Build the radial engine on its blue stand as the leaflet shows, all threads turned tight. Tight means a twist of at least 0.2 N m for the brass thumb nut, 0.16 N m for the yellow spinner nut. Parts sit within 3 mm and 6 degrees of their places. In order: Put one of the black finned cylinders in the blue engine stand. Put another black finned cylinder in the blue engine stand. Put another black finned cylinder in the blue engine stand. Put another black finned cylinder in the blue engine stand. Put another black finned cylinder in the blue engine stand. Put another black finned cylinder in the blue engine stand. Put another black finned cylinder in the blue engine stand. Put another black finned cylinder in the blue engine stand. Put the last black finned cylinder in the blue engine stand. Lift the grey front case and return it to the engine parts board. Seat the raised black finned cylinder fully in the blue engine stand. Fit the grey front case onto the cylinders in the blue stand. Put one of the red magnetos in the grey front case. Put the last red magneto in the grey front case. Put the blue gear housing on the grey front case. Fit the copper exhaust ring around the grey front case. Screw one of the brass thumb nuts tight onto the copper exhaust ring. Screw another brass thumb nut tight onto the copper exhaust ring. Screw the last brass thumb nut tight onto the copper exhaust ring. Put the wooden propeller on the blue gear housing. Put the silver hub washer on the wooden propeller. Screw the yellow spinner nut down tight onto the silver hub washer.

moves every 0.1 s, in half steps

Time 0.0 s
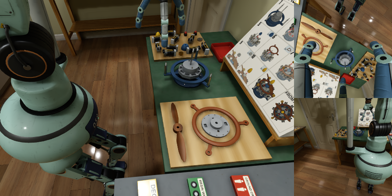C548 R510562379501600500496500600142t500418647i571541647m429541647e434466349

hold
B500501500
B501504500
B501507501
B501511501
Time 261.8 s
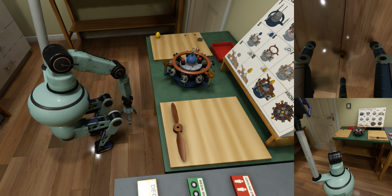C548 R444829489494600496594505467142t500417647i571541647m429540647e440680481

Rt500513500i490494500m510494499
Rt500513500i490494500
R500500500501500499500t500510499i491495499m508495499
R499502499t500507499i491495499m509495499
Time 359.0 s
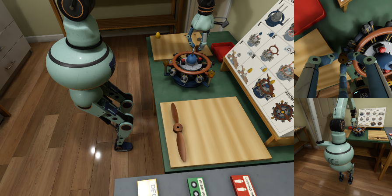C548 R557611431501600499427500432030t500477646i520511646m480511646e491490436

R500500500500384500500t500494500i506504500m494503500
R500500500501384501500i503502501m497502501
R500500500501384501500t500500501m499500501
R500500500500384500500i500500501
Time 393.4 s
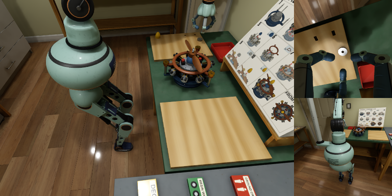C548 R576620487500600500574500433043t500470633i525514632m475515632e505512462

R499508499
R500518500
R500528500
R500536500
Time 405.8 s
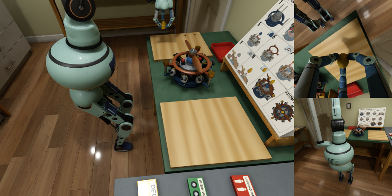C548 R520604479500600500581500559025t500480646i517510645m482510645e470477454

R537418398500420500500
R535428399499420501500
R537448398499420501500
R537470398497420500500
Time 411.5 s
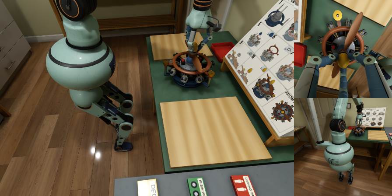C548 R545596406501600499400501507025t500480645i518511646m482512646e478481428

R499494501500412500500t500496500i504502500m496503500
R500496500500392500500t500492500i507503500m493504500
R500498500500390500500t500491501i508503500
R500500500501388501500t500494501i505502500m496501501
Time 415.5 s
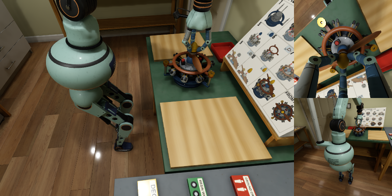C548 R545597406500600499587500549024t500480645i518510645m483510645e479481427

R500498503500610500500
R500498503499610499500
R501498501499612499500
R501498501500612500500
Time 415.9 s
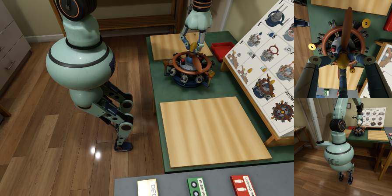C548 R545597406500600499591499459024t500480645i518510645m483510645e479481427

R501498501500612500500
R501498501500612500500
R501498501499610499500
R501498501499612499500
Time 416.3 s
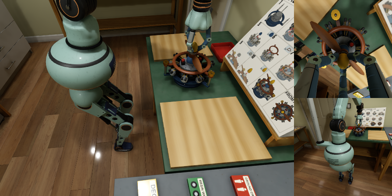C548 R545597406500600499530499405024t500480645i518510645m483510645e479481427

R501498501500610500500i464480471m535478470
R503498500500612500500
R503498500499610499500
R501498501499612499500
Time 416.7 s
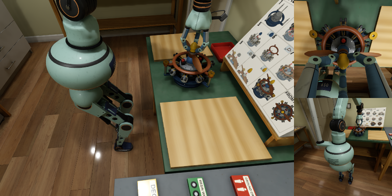C548 R545597406500600499450500414024t500480645i518510645m483510645e479481427

R500498500500612500500
R500498500500612500500
R500498500499610499500
R500498500497604500500t500523487i472483480m529483479
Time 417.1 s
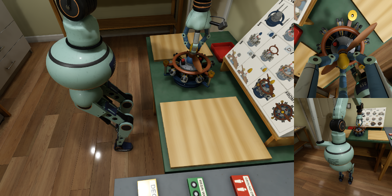C548 R545597406501600499402500479024t500480645i518510645m483510645e479481428

R500496500500564500500t500508497i489494495m511494495
R500494500500514500500t500499500i500501500m499500500
R500492500500458500500t500497500i502502500m497501500
R500492500500412500500t500496500i504502500m496502500
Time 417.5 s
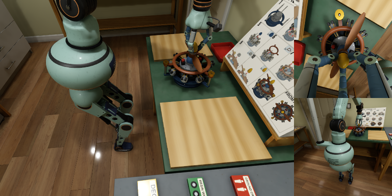C548 R545597406500600499400500502028t500478646i519511646m481510646e478481428

R500496500501392501500t500492500i506503500m493505500
R500500500501388501500t500493501i507503501m493505500
R501502499500388500500i504502501m495503501
R500500500500390500500
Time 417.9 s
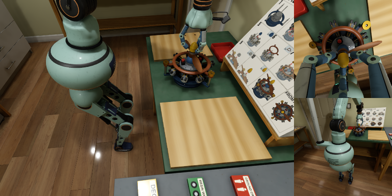C548 R545596406501600499436500423044t500470646i526515646m474515646e478481428

R499500501501390501500
R500500500501390501500
R501500499500388500500
R500500500500388500500
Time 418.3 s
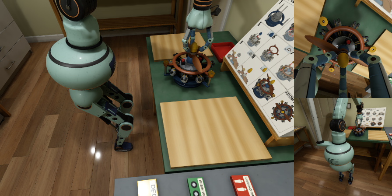C548 R545596406500600499505499400045t500470646i526515646m473515647e478481428

R500500500501390501500
R500500500501390501500
R500500500501390501500
R500500500500388500500
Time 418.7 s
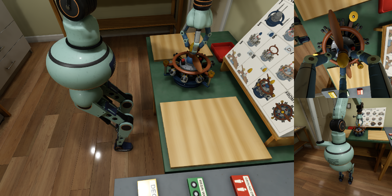C548 R545596406500600499583500444045t500470646i526515646m473515647e478481428

R500500500500388500500
R500500500501390501500
R500500500501390501500
R500500500500390500500
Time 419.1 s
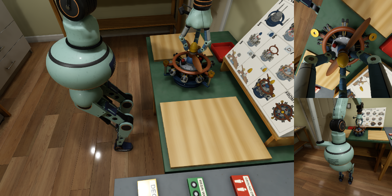C548 R545596406500600499599500514045t500470646i526515646m473515647e478481428

R500500500500388500500
R500500500501388501500
R500500500501390501500
R500500500500390500500
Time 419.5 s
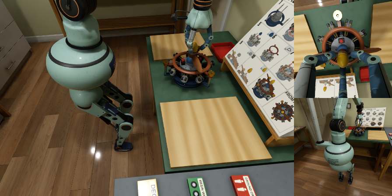C548 R545596406500600499555501583045t500470646i526515646m473515647e479481428

R500502500500390500500
R500502500500390500500t500505500i495497500m506497500
R500504500500390500500t500511500i490494500m511494500
R500504500500396500500t500511500i490494500m511494500
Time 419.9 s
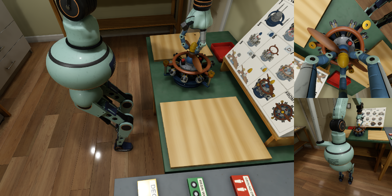C548 R545597406500600499465501594036t500475646i523513647m477513647e479481428

R500502500501436501500t500504499i494497498m506496498
Rt500514493i482489489m518489489
R500502500500498500500t500526484i469481476m532482475
Rt500532480i463478469m538479468
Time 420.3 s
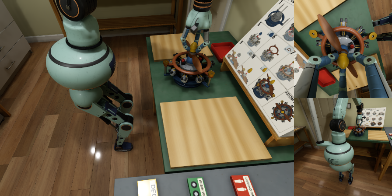C548 R545597406500600499441500580025t500479645i518511645m482509646e479481427

R500498500500508500500i464478470m537480469
R500498500500546500500t500530481
R500498500499588499500
R500498500499608499500
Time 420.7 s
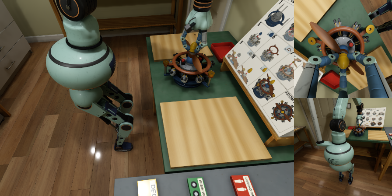C548 R545597406500600499461501592024t500480645i518510645m483510645e479481427

R500498500500610500500
R500498500500612500500
R500498500500612500500
R499498501500610500500
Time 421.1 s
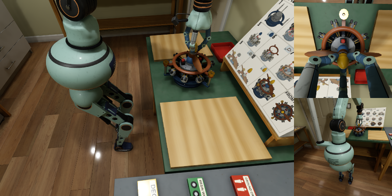C548 R545597406500600499551501586024t500480645i518510645m484510645e479481427

R499498501499610499500
R500498503499610499500
R501498501500612500500
R501498501500612500500
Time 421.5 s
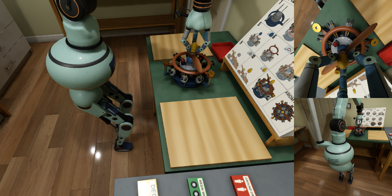C548 R545597406500600499595500530024t500480645i518510645m483510645e479481427

R501498501500612500500m535478470
R501498501499610499500
R501498501499612499500
R501498501500610500500
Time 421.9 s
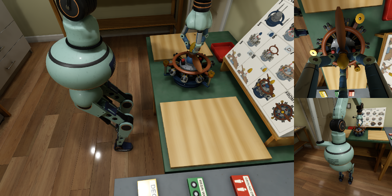C548 R545597406500600499580499440024t500480645i518510645m483510645e479481427

R501498501500610500500
R501498501499612499500
R501498501499610499500
R501498501500610500500
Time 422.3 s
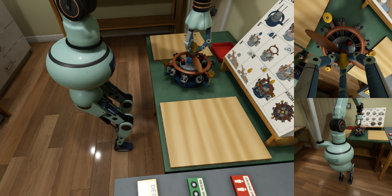C548 R545597406500600499520499402024t500480645i518510645m483510645e479481427

R501498501500610500500
R501498501499612499500
R501498501499610499500
R501498501500610500500
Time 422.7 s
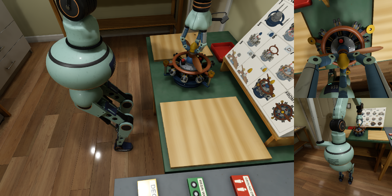C548 R545597406501600499432500426024t500480645i518510645m483510645e479481428

R500498500500610500500
R500498500499612499500
R500498500499602499500t500523487i471483479m528483479
R500496500500564500500t500508497i489494495m511493495
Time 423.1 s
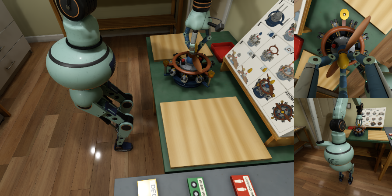C548 R545597406501600499401501489024t500480645i518510645m483510645e479481428

R500494500500516500500t500499500i500501500m499500500
R500494500500458500500t500497500i502502500m497501500
R500494500501412501500t500496500i504502500m496502500
R500494500501392501500t500492500i507503500m493505500
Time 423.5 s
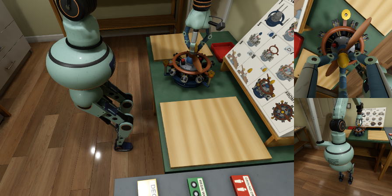C548 R545596406500600499403500475031t500477645i521513646m480511646e478481428

R500498500500388500500t500492501i507503500m493505500
R500500500500390500500t500495501i504502501m495503501
R500500500500388500500
R500500500501390501500
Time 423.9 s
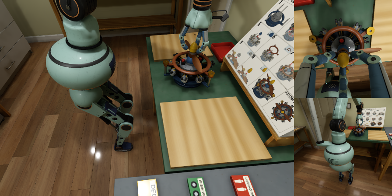C548 R545596406501600499454499411045t500469646i527515647m473515647e478481428

R500500500501390501500
R500502500500390500500
R500500500500390500500
R500500500501388501500
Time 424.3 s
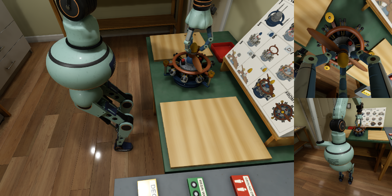C548 R545596406500600499534499406045t500469646i526515647m473515647e478481428

R500500500501388501500
R500500500500390500500
R500500500500388500500
R500500500501388501500
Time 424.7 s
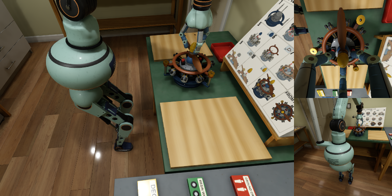C548 R545596406500600499593499463045t500469646i526515647m473515647e478481428

R500500500501388501500
R501500499500390500500
R500500500500390500500
R500500500501390501500
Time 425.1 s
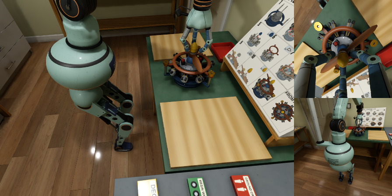C548 R545596406500600499590500544045t500469646i526515647m473515647e478481428

R500500500501390501500
R500500500500390500500
R501500501500388500500
R501502501500390500500
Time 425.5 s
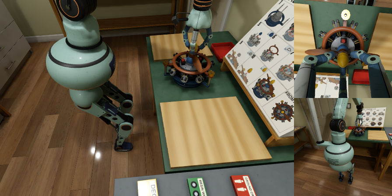C548 R545596406500600499527501596045t500469646i526515647m473515647e479481428

R500504500500390500500t500506500i494497500m506497500
R499504499500390500500t500512500i489494500m511494500
R500504500500398500500t500512500m511494500
R500502500500436500500t500508497i489494495m512493495
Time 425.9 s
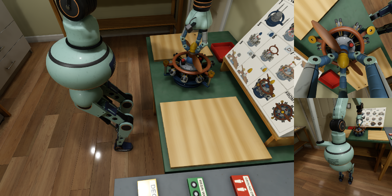C548 R545597406500600499449501586028t500478647i519512647m481511647e479481428

Rt500519490i476485484m524486484
Rt500529481i464478470m535480470
Rt500525486i470481478m530483478
Rt500522488i472483481m527485482
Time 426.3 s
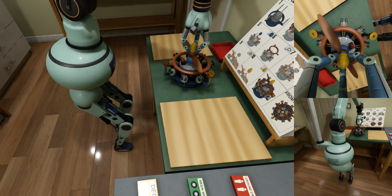C548 R545597406500600499441501581024t500480645i518511646m483510646e479481428

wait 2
R500496500
hold
Rt500523487i471481478m529484479
Rt500526484i467479474m532482475
Rt500529482i464477470m535480471
R500496500500524500500t500530481i463477468m537479469
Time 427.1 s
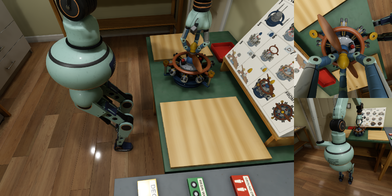C548 R545597406500600499441501581024t500480645i518511646m483510646e479481428

R500496500500568500500
R500496500500600500500t500530481m536478469
R500496500500608500500
R500496500500612500500
